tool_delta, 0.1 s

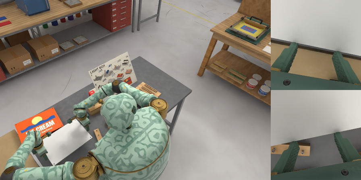R -301 1216 756, 1 100 2, -70 0 72, 67. L -525 1215 539, -2 100 -3, 70 -1 -71, 66. Base. Camera 1305, 4 73 68, 100 -5 0

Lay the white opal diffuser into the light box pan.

R459487494501503501499 L556514492500503500500 B500500500
